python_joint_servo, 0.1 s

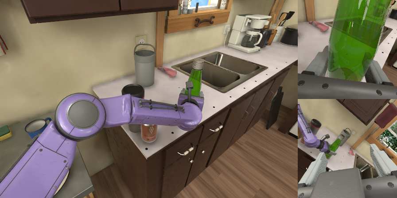R joints 152 93 75 93 125 82 73, 438 -394 1339, 58 81 -9, 59 -34 73, 94. L joints 113 -5 52 70 14 58 100, 724 -91 1036, 97 -16 -17, -16 -99 0, 68. Torso joints 692. Camera 137 13 1423, 79 13 -60, 16 -99 0
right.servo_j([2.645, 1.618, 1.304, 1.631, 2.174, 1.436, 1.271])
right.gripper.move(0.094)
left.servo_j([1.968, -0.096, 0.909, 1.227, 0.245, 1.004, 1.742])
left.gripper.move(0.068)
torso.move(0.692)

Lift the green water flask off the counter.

right.servo_j([2.641, 1.589, 1.304, 1.636, 2.133, 1.455, 1.347])
left.servo_j([1.978, -0.096, 0.910, 1.245, 0.245, 1.018, 1.742])
left.gripper.move(0.058)
